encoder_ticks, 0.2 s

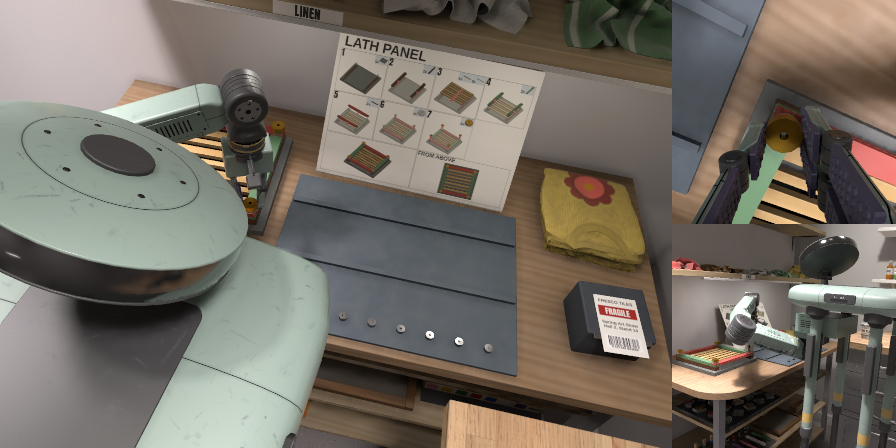R joints -80 106 60 130 58 102 92, 530 56 880, 0 0 -100, -52 86 0, 27. Torso joints 502. Base. Camera -114 -239 1682, 62 12 -77, 28 -96 8
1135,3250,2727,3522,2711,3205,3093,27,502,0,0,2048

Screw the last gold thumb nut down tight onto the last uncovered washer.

1137,3248,2726,3523,2712,3208,3103,38,502,0,0,2048
